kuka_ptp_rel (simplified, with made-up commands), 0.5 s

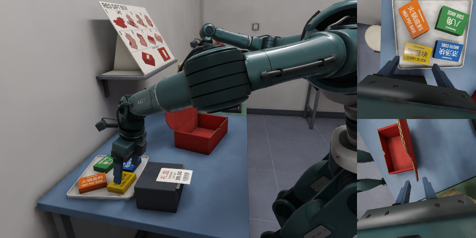R joints 77 26 -61 71 87 -96 -52, 560 -112 225, -3 34 -94, 100 8 -1, 32. L joints 85 63 -107 85 79 -57 41, 522 426 63, 24 7 -97, 25 -97 -1, 85. Torso joints 419. Base. Camera 67 802 453, 53 -76 -38, -83 -55 -4

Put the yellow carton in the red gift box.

L: PTP_REL {A1 -2.90, A2 -2.28, A3 -0.01, A4 -3.53, A5 0.00, A6 2.76, A7 -0.54}
